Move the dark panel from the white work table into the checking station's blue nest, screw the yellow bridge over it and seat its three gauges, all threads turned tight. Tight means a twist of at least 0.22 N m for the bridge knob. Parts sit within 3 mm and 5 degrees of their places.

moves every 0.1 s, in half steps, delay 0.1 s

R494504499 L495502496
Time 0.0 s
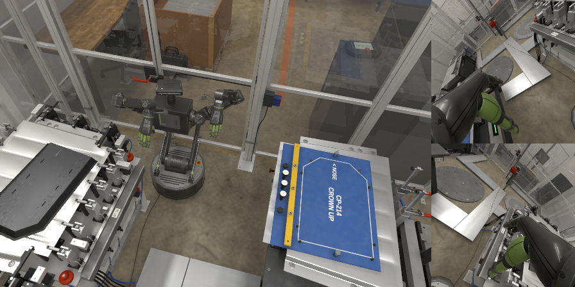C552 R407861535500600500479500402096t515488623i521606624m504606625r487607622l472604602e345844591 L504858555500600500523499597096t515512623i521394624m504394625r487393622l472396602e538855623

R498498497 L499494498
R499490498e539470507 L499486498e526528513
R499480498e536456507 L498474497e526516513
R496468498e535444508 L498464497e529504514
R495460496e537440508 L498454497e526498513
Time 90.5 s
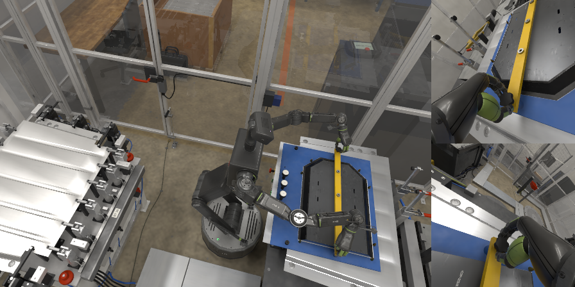C552 R679901379500600499455499411033t511520624i523567626m507570627r490542556l478541551e614863408 L722901554501600500456501590028t521474624i522429626m506433625r490457556l478458551e642867592

Rt501491500i500511500m500509499r500499502l500499501
Rt502490500i500517499m500512497r500497503l501497503 Lt488470488
R495496503t503494500i500512499m500511497r500499506l501498505
R494498502503496501500t502499500i500505499m500505498r500499504l500500504
R494498499503470501500t502501500i500499500m500499500r500500503l500500503 Lt487470488
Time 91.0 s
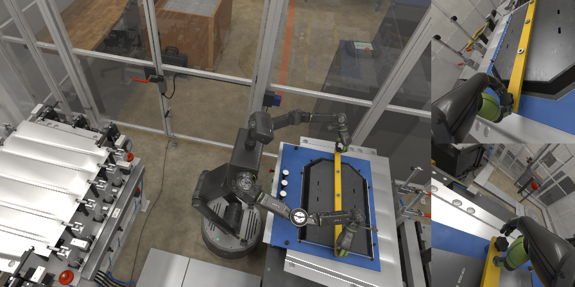C552 R680901380500600500457500410057t514512624i524582625m506584624r490540561l479539556e614863408 L722901554501600499456501590028t520474624i522429626m506433625r490457556l478458551e642867592

R493500497500442500500m500497501r500500502e461518440
R492502496500420500500r500500502l500500502
R493502497503400501500t500503500i500498500r500500504l500500503
R493502497504390502500t500506500i500497500m500498500r500500503
R493500497503388501500t500501500i500499500m500499500e417506433
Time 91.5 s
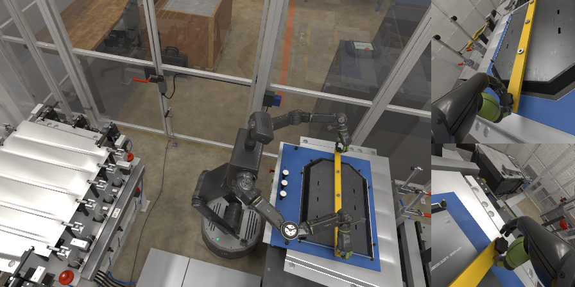C552 R679901379499600500533500405051t515515624i524580625m506581625r490540566l478539559e597868388 L722901553501600499456501590028t518474624i522429626m505433625r490457555l478458551e642867592

R495500496503396501500t500504500i500495500m500495500
R495498496503408501500t500504500i500495500m500495500
R496498498503440498500m500495500
R497496499502476496500t500503500i500495500m500495500 L490500500501506502500
Rt500503500i500495500m500495500
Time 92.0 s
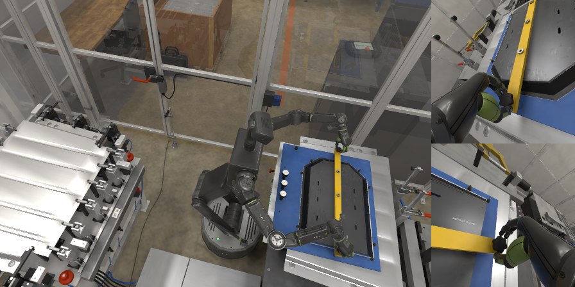C552 R679901378500600500584500446039t515520624i524574625m506574625r490540566l478539560e584869379 L722901553501600499456501590028t518474624i522429626m505433625r490457555l478458551e642867592

Rt500503500m500495500
Rt500504500i500495500m500495500
R497498499500502500500t500499500i500496500m500495500
R497498499500522500500i500495500m500495500
R497498499500552500500t500503500i500499500m500499500
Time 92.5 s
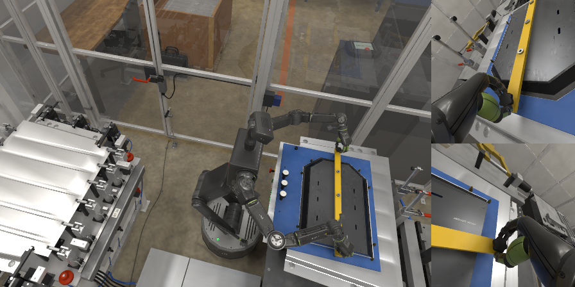C552 R679901378500600500580500441033t515520624i524567625m506568626r490540566l478539560e585869380 L722901553501600499456501590028t518474624i522429626m505433625r490457555l478458551e642867592

R497496502500576500500t501517497i499493498m500494497r500500498l501500498
R497496502497588499500t503530492i498488496m499489495r500500497e567494544
R498494501497588499500t505535488i498485495m499486494l501501497
R500494500497580499500t507533489i498485495m499488495r500500497l501500497
R500494500497554499500t509534488i498483495m500486495r500500497
